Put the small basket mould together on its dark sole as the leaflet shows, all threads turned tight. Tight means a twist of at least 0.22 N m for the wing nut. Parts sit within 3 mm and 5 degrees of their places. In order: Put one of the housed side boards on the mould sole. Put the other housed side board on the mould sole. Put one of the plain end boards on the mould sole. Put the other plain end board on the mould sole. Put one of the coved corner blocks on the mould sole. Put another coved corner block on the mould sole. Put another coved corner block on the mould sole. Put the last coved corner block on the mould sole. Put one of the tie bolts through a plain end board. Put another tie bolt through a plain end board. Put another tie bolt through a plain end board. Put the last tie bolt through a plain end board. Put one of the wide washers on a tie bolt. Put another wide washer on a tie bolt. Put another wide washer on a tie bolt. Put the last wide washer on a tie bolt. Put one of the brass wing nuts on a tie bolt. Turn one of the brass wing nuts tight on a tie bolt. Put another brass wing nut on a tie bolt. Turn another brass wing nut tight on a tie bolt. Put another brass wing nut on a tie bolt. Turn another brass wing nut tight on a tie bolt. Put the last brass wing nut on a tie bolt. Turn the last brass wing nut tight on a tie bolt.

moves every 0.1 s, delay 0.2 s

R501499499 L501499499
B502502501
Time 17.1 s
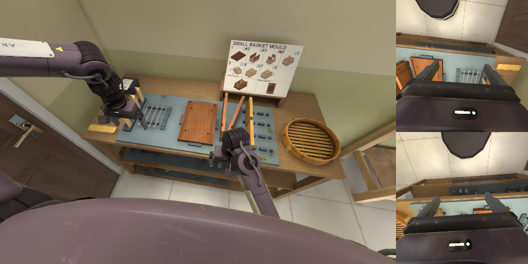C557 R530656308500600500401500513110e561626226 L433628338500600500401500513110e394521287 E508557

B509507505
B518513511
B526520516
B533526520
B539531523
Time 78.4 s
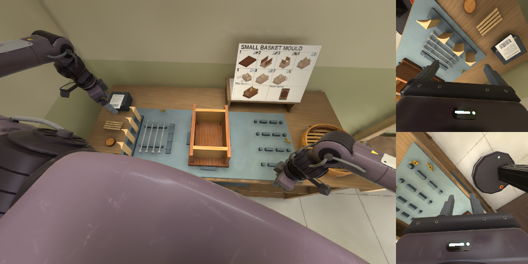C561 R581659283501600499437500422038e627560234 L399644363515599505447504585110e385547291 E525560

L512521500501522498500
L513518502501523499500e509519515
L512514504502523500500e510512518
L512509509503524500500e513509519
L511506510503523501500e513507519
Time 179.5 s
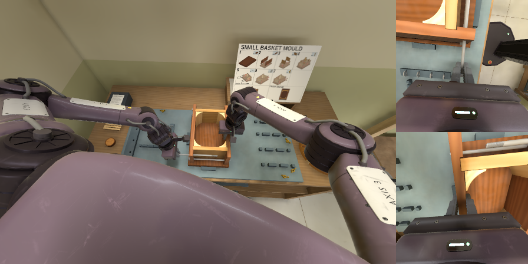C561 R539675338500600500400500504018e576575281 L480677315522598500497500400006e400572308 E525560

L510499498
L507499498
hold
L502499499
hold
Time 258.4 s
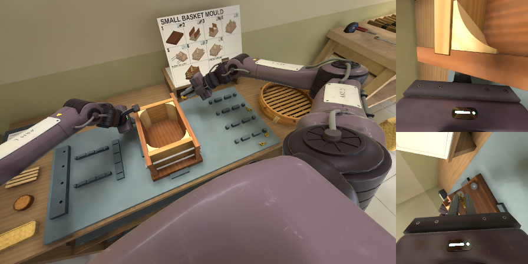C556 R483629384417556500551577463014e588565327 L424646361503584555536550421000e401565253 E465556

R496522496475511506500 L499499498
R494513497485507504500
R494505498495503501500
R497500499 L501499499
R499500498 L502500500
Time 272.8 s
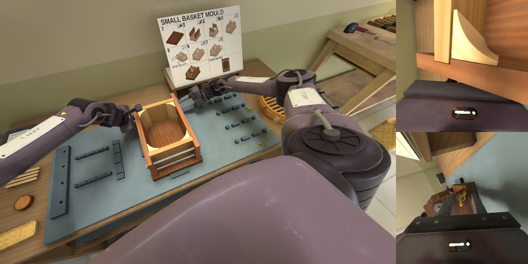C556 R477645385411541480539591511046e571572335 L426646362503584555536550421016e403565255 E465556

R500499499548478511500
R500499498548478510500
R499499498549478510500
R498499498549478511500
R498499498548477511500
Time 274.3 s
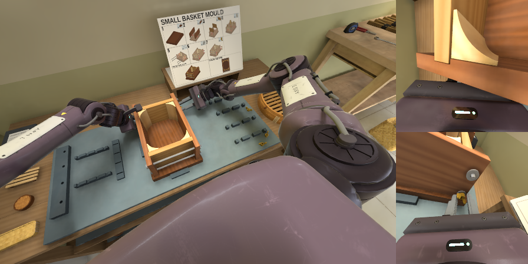C556 R477645385411541480462457582023e567566338 L426646362503584555536550421016e403565255 E465556

R499499499453522490500
R500499498451522489500
R500498498451523489500
R500498498452523489500
R500498498452522490500
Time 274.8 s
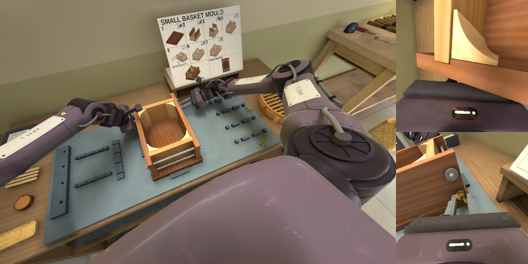C556 R476645385411541479493533594023e570569336 L426646362503584555536550421016e403565255 E465556

R500498498452522490497
R500499499452522489509
R500499498451522489500
R500499498451523490500
R499499498452523489500
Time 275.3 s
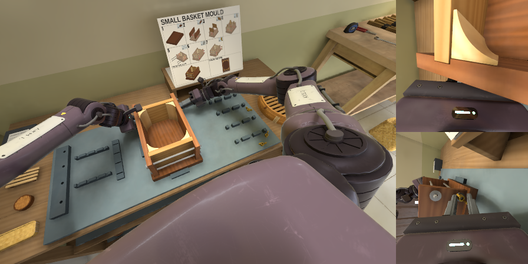C556 R476645385411541480536590526023e571573335 L426646362503584554536550421016e403565255 E465556

R499500498454524487500e499503500
R498499499455526485500
R499499499455528485500
R499498498461524489500
R499499498493504498500
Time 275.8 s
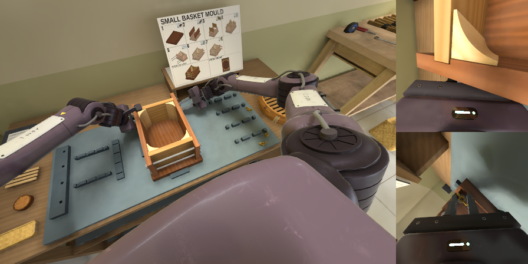C556 R476645385413546484544559432022e573574333 L425646362503584555536550421016e402565255 E465556

R499498498528483508524
R500498499545473514500
R502498499547472516500
R502498499548474514500
R503498499550476512500
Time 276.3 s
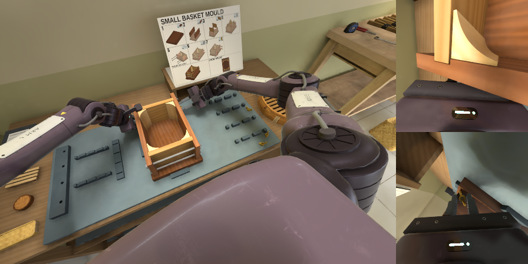C556 R476645385412543481547576454022e572574334 L426646362503584555536550421016e403565255 E465556

R502498499550477511500
R500498498550477511500
R500499498550477511500
R500499499550478511500
R499499499550478511500
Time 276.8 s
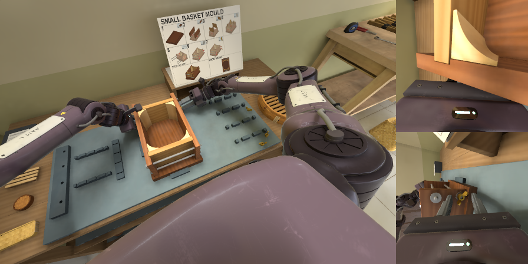C556 R477644385411541479524580554046e571570336 L426646362503584555536550421016e403565255 E465556

R498499498550477511500
R498499498550477511500
R499499498550477511500
R499499498550477511500
R500499499547479510476
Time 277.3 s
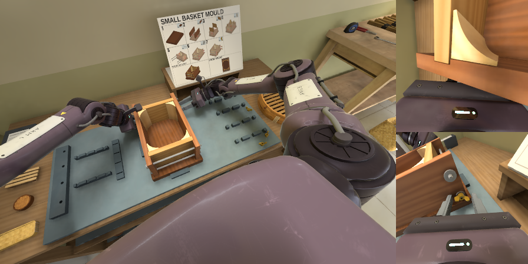C556 R476644385411541480478501598046e568567337 L426646362503584555536550421016e403565255 E465556

R500499498529487506500
hold
hold
hold
R500499499500500500500
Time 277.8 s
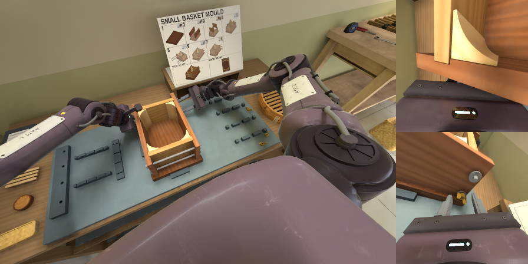C556 R476644384411541480459448575038e566565338 L426646362503584555536550421016e403565255 E465556

R500499499497502499500
R500499499479510495500
R500500499460518492500
R500500498451522490500
R500499498450523489500
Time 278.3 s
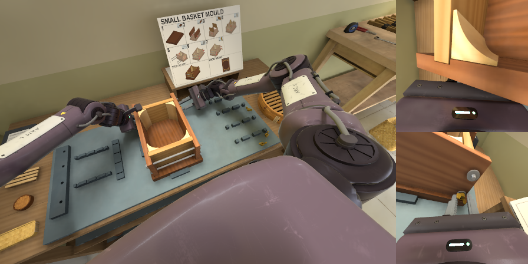C556 R476644385411541480466469588023e568567338 L426646362503584555536550421016e403565255 E465556

R500498498450523489500
R500498498450523489500
R500498498450523489500
R500498499450523489500
R500499499450523489500
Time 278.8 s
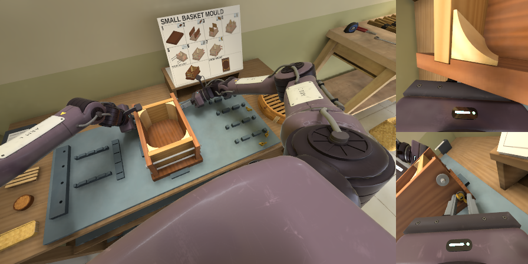C556 R476645384411541480509560580023e571570336 L426646362503584555536550421016e403565255 E465556

R500499499450523489500
R500499498450523489500
R499499498451523489500e496506500
R499500498452525487500
R499499499453527484500
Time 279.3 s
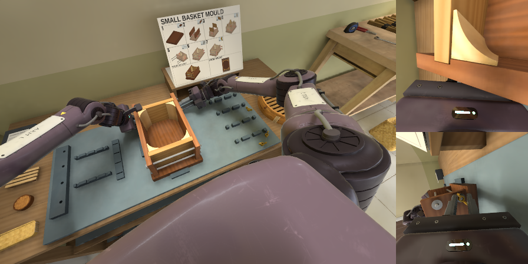C556 R476645385411541480544589488023e571574334 L426646362503584554536550421016e403565255 E465556

R499499498453528485500
R499498498457527488500
R499499498473516493500
R499499498491505497500
R499499499499501499500
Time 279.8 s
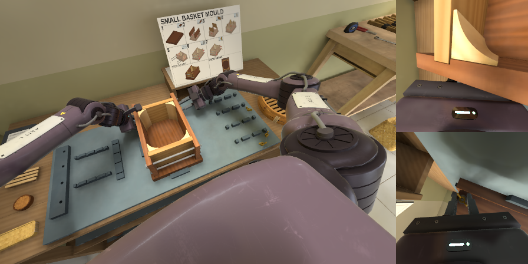C556 R476645385414549485533533412023e573576333 L426646362503584555536550421016e402565255 E465556

hold
R500499498504498501523
R500498498520488505500
R501498498536478510500
R501498499544473514500
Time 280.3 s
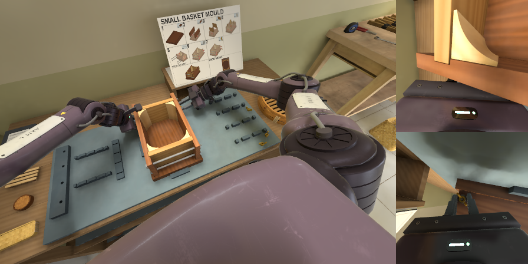C556 R476645385414549485535535413022e574575333 L426646362503584555536550421016e403565255 E465556

R502498499545473515500
R503498499547475514500
R503498499548477512500
R502498498548478511500
R500498499549478510500
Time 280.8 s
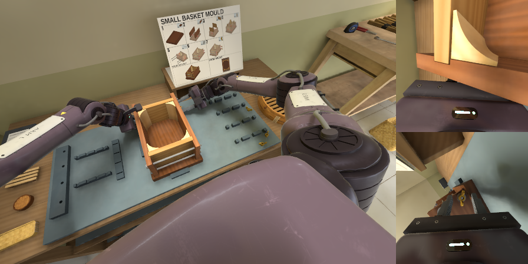C556 R477644385411541480543590491046e572573334 L426646362503584555536550421016e403565255 E465556

R500499499549478510500
R500499499548478510500
R499499498548478510500
R498499498548478511500
R498499497549477511500
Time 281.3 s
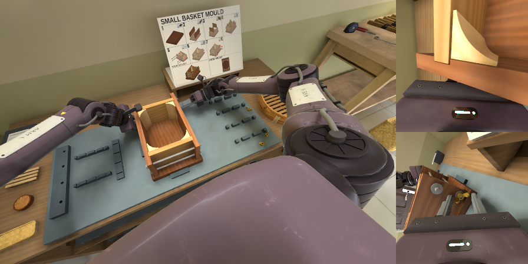C556 R477644385411541480510560579046e571569336 L426646362503584555536550421016e403565255 E465556

R498499498549478510500
R499499498548478510500
R500499498545479509477e486497505
R500499499528487506500
hold
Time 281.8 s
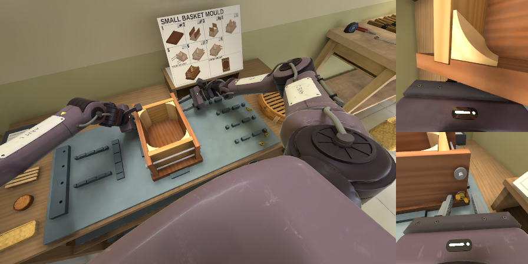C556 R476644384411541480467472590046e567565338 L426646362503584555536550421016e403565255 E465556

hold
hold
R500498498500500500500
hold
hold
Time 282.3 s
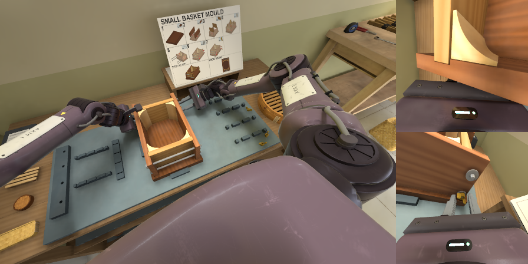C556 R477644384411541480462457582023e566565338 L426646362503584555536550421016e403565255 E465556

R500499499497502499500
R500500499480510496500
R500501499461518492500
R499500498453521490500
R500499498452522489500
